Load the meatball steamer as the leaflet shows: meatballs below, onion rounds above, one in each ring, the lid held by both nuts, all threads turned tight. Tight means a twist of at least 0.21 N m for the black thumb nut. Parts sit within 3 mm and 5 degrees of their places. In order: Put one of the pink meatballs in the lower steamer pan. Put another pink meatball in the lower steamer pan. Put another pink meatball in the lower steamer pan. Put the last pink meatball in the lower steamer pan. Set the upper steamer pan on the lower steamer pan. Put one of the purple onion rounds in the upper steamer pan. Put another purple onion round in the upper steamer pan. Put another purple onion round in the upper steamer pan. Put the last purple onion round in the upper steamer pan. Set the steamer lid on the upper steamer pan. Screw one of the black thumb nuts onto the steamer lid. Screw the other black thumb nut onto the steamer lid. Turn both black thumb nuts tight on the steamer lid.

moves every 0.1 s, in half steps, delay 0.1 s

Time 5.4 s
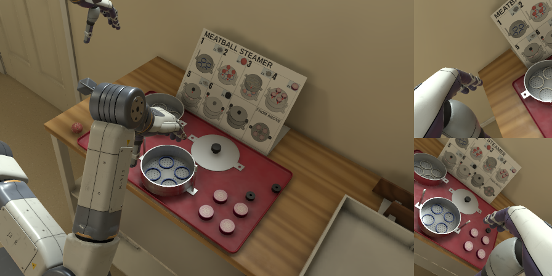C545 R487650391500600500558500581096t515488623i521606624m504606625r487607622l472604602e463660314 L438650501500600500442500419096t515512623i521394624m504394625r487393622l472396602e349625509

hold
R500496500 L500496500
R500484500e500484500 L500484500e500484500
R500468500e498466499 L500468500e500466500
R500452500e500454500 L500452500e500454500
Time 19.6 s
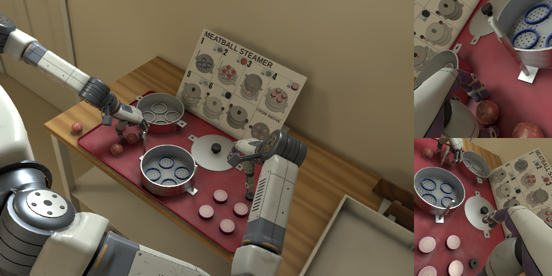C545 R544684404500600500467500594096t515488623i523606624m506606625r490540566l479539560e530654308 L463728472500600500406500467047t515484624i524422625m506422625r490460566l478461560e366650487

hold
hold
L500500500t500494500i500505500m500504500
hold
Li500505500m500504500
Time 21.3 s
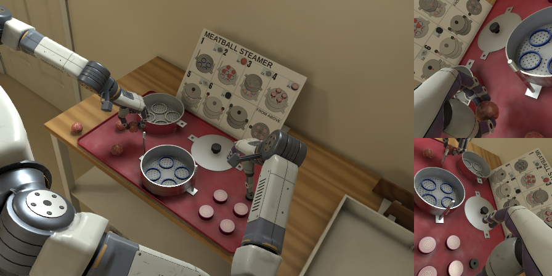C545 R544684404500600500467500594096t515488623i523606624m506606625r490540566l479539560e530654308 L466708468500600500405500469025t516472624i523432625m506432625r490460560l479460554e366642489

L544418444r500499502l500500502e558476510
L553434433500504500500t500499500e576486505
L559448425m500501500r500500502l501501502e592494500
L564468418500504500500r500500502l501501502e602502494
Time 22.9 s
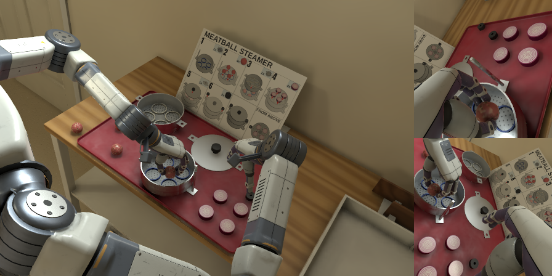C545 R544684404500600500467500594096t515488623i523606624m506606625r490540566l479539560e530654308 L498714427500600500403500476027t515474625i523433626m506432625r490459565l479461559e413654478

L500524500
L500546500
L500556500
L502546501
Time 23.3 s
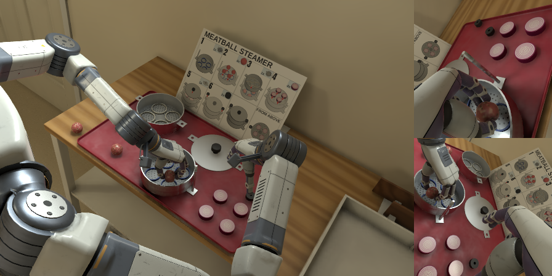C545 R544684404500600500467500594096t515488623i523606624m506606625r490540566l479539560e530654308 L498723427500600500403500476027t515474625i523433626m506432625r490459565l479461559e412658476

L500536500
L498524499
L500514500
hold
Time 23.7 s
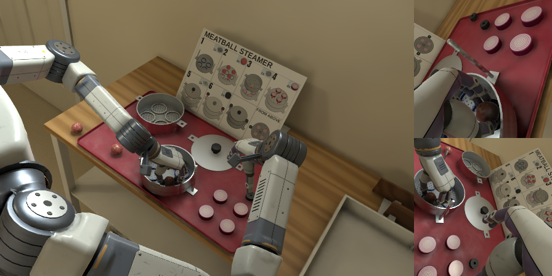C545 R544684404500600500467500594096t515488623i523606624m506606625r490540566l479539560e530654308 L498727427500600500403500476027t515474625i523433626m506432625r490459565l479461559e412662475

hold
hold
Lt500499500i500501500m501500500
Lt500503500i500496500m500496500
L499500502502502501500t500508500i500492500m500492500r500500501
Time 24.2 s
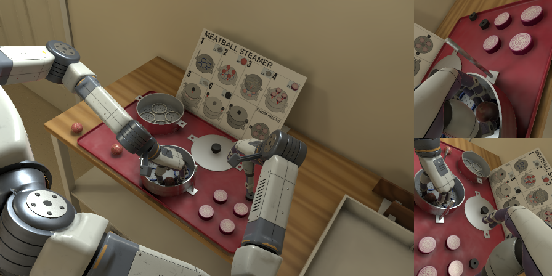C545 R544684404500600500467500594096t515488623i523606624m506606625r490540566l479539560e530654308 L498727427500600500403500476030t515476625i524431626m507431625r490459565l479461559e412662475

Lt500508500i500491500m500491500l500500501
L500500500500502500500t500507499m500494500
L500496500t500503499
L500482500
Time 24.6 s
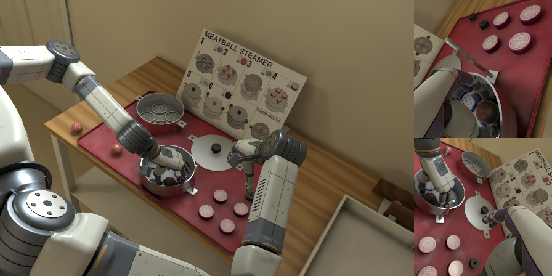C545 R544684404500600500467500594096t515488623i523606624m506606625r490540566l479539560e530654308 L498727427500600500403500477047t515484624i524423626m506422625r490459566l478461560e412661475

L497464501500498500500e503476511
L490436506
L480416512500502500500
L466410523
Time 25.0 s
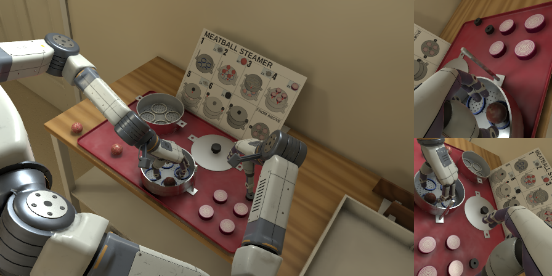C545 R544684404500600500467500594096t515488623i523606624m506606625r490540566l479539560e530654308 L496715428500600500403500477047t515484624i524422626m506422625r490459566l478461560e411655479

L451418533500504500500e451444538
L437430544
L430442549499504502500
L422456555499504502500
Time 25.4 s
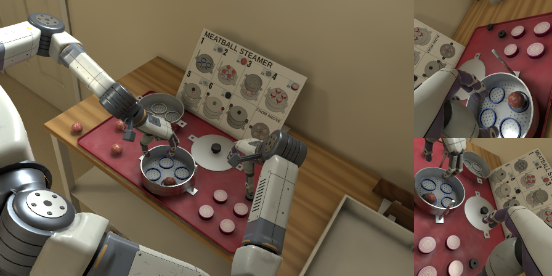C545 R544684404500600500467500594096t515488623i523606624m506606625r490540566l479539560e530654308 L484701436500600500402500479047t515484624i524422626m506422625r490459566l478461560e397645487

L420466555
L416478558500504500500e385466518
L413488559
L412502558499504502500
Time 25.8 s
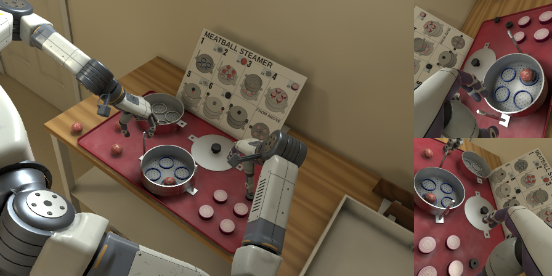C545 R544684404500600500467500594096t515488623i523606624m506606625r490540566l479539560e530654308 L467695448500600500402500481047t515484624i524422626m506422625r490459566l478461560e374638491

L417516556
L435544543500502500500
L458570530500502500500
L481586515
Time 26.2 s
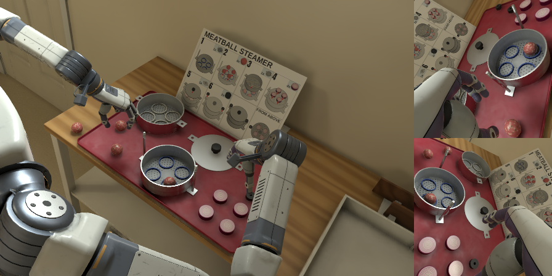C545 R543683404500600500467500594096t515488623i523606624m506606625r490540566l479539560e530654308 L453703457500600500401500483047t515484624i524422626m506422625r490459566l478461560e356638488

L495584506e506526496
L500554500
L500520500
hold
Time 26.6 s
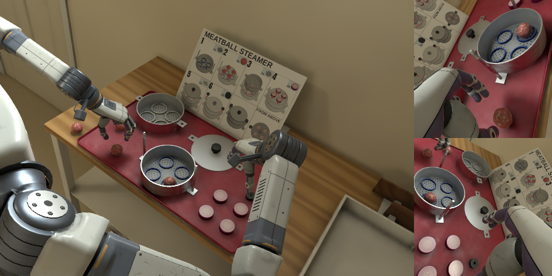C545 R544684404500600500467500594096t515488623i523606624m506606625r490540566l479539560e530654308 L453715458500600500401500484047t515484624i524422626m506422625r490459566l478461560e356642488

hold
hold
hold
hold
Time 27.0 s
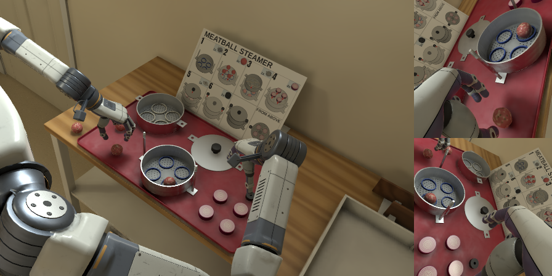C545 R544684404500600500467500594096t515488623i523606624m506606625r490540566l479539560e530654308 L453715458500600500401500483047t515484624i524422626m506422625r490459566l478461560e356642488

hold
L502500501
hold
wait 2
L498534499
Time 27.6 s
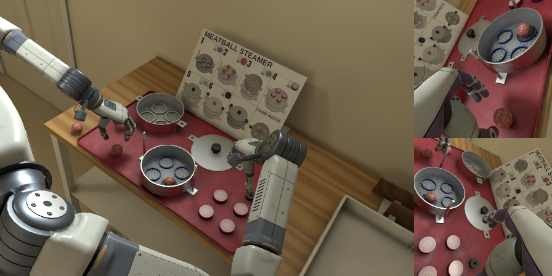C545 R544684404500600500467500594096t515488623i523606624m506606625r490540566l479539560e530654308 L453715458500600500401500483047t515484624i524422626m506422625r490459566l478461560e356642488

L498566499
L496574498
L500554500
L500530500
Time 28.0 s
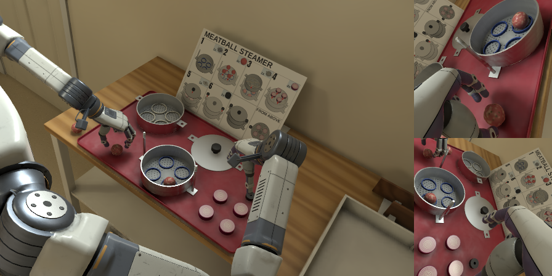C545 R544684404500600500467500594096t515488623i523606624m506606625r490540566l479539560e530654308 L453726458500600500401500483047t515484624i524422626m506422625r490459566l478461560e358648487

hold
hold
L498500499
hold
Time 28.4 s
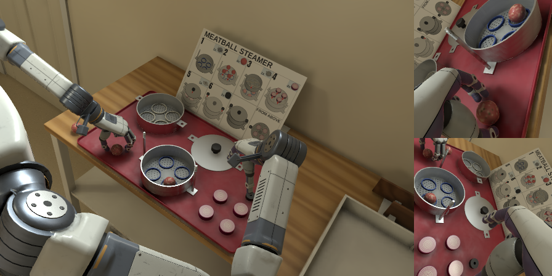C545 R544684404500600500467500594096t515488623i523606624m506606625r490540566l479539560e530654308 L453728458500600500401500483047t515484624i524422626m506422625r490459566l478461560e358649486

Lt500495500i500507499m500505500
hold
Lt500495500m500505500
Lt500496500i500503500m500505500
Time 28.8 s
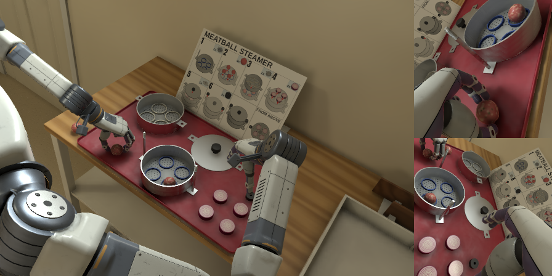C545 R544684404500600500467500594096t515488623i523606624m506606625r490540566l479539560e530654308 L453728458500600500401500483037t515480624i524429625m506427625r490459566l478461560e358649486

Lt500497500
Lt500499500i500500501m500501500
Lt500495499i500503500m500503499r500500499l501500499
Lt501490498i499505499m500505498r500500497l501500497
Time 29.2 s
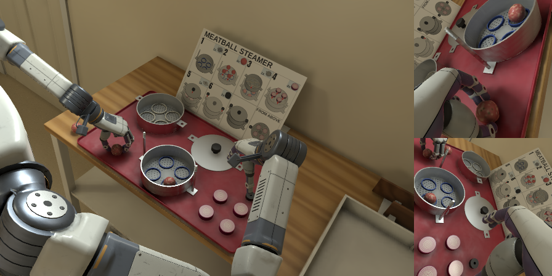C545 R544684404500600500467500594096t515488623i523606624m506606625r490540566l479539560e530654308 L453728458500600500401500483032t515477624i524430626m506430625r490459566l479461559e358649486

L502490501t501488498i499506498m500506498
L502470501500502500500i500505499m500505499r500500497l501500497
L504442500502504501500t500493499r500500497l501500497
L511416497500506500500t500496500i500503500
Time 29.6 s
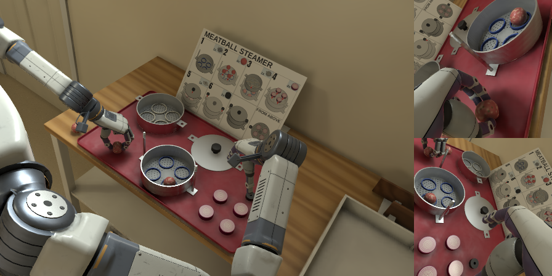C545 R544684405500600500467500594096t515488623i523606624m506606625r490540566l479539560e530654308 L453723458500600500401500485024t516472623i524433625m506433625r490459562l479461556e358646487

L522400496500506500500t500497500r500500497l500500498e510452512
L535396493500508500500t500498500i500502500m500503500l500499498
L550406490500508500500r499499499l499499499
L567414487500508500500t500498500m500502500l500499501
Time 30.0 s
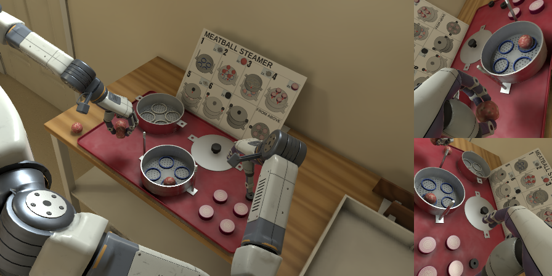C545 R544684404500600500467500594096t515488623i523606624m506606625r490540566l479539560e530654308 L459703456500600501401501490026t515474624i524434625m507433625r490459559l479460553e361638489

L582432484499508502500r500500502l500500502
L596454484499508502500r500500503l500501502
L602480481500508500500t500497499l500501502e607492501
L604508481500506500500r500500502l500501502
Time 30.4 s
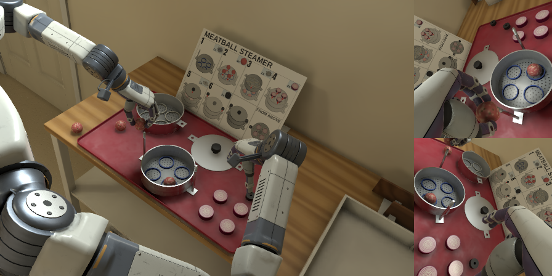C545 R544684404500600500467500594096t515488623i523606624m506606625r490540566l479539560e530654308 L480693452500600500400500496028t515476625i524434625m507433626r490459562l478460556e381635491

L592540482500506500500i500501500r500500502
L572572487501508498500l501500502
L547590492501506498500
L521592498501504498500t500497500r500500501
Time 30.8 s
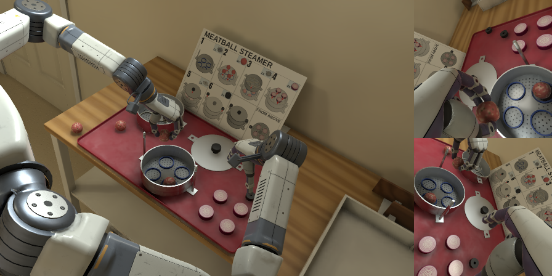C545 R544684404500600500467500594096t515488623i523606624m506606625r490540566l479539560e530654308 L493705450499600500400499500028t515476625i524433626m507433626r490459564l479461558e396641488

L504572500e507536490
L497540501e499514497
hold
hold
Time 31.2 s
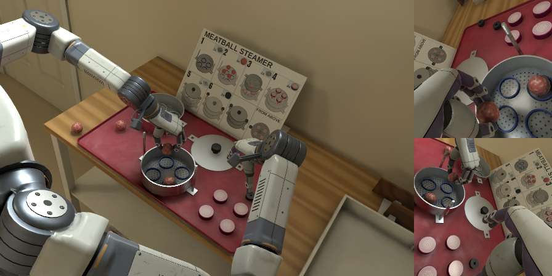C545 R544684404500600500467500594096t515488623i523606624m506606625r490540566l479539560e530654308 L494714450500600501400500501028t515476625i524433626m507433626r490459565l479461558e398646486

hold
hold
L498502499
hold
L498500499
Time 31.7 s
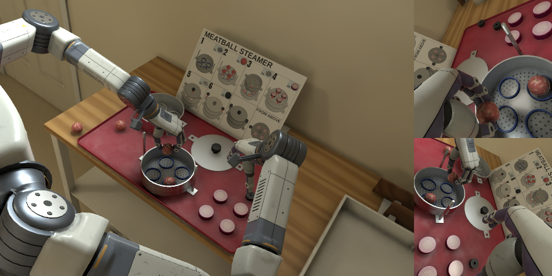C545 R544684404500600500467500594096t515488623i523606624m506606625r490540566l479539560e530654308 L494714450500600501400500501028t515476625i524433626m507433626r490459565l479461558e398646486

hold
hold
L500524500
L500548500
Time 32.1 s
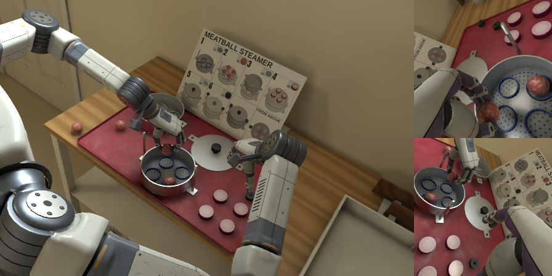C545 R544684404500600500467500594096t515488623i523606624m506606625r490540566l479539560e530654308 L494714450500600501400500501028t515476625i524433626m507433626r490459565l479461558e397647486

L501558498
L502548501
L500536500
L500524500
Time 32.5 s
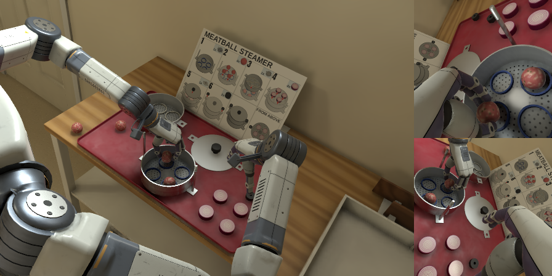C545 R544684404500600500467500594096t515488623i523606624m506606625r490540566l479539560e530654308 L494725450500600501400500501028t515476625i524433626m507433626r490459565l479461558e398652484

L500512500
hold
hold
hold
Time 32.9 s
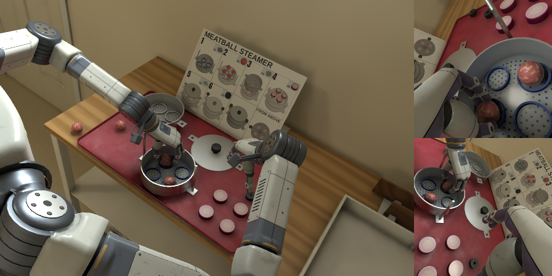C545 R544684404500600500467500594096t515488623i523606624m506606625r490540566l479539560e530654308 L494727450500600501400500501028t515476625i524433626m507433626r490459565l479461558e398653484

hold
Lt500498500i499500500m500501500
Lt500502500i500496500m500496500r500500501l500500501
L500500500500502500500t500506500i500491500m500491500
Lt500507499i500490499m500491499
L500500500500502500500t500506499i500493500m500493500
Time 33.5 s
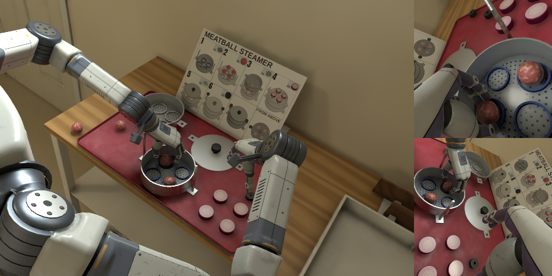C545 R544684404500600500467500594096t515488623i523606624m506606625r490540566l479539560e530654308 L494727450500600501400500502042t515482625i524425625m507425625r490459566l479461559e398653484

L500498500t500503500m500497500
L500486500t500501500
L500468500498498499500
L500438500
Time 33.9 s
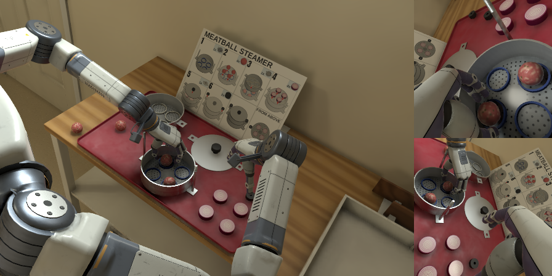C545 R544684404500600500467500594096t515488623i523606624m506606625r490540566l479539560e530654308 L494724450500600500400500502048t515485625i524422626m507422625r490459566l479461559e398652485

L497414501500500500500e494452515
L489400508500510500500e485430521
L477402519499522502500e468424524
L456418538499530502500e444438521
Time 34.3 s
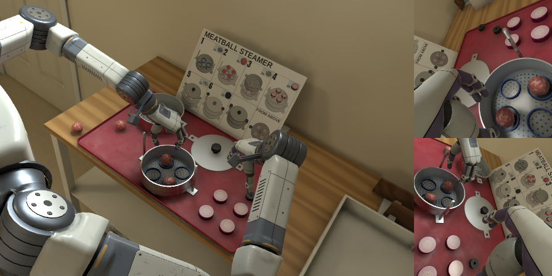C545 R544684404500600500467500594096t515488623i523606624m506606625r490540566l479539560e530654308 L492706452500600500400500508048t515485624i524422626m507422625r490459566l479461559e394640489

L440434552500534500500e421452518
L427454564500534500500e410466512
L421472567499534502500e409478507
L418490568499534502500e414492501
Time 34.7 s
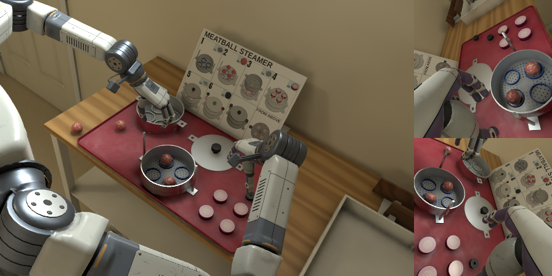C545 R544684404500600500467500594096t515488623i523606624m506606625r490540566l479539560e529654308 L478695463500600501405500531048t515485624i524422626m507422625r490459566l479461559e377632491

L419502571499534502500e421506496
L418516572499534502500e428512492
L421532567499532502500e444512491
L426550561500532500500
